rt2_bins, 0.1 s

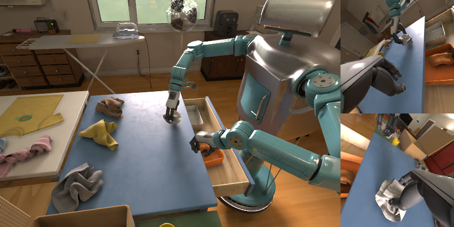R 540 -49 178, 0 0 -100, 54 84 0, 23, tips 15 27 124, 21 65 125, 4 66 124. L 468 224 211, 6 -6 -100, -65 75 -8, 22, tips 15 -28 124, 21 -66 126, 4 -65 125. Base. Camera 671 665 785, -13 -77 -63, -99 16 1

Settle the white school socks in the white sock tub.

0 128 128 128 128 128 128 194 128 128 128 128 128 128 128 128 128 128 128 128 128 128 128 196 128 128 128 128 128 128 128 128 128 125 123 128
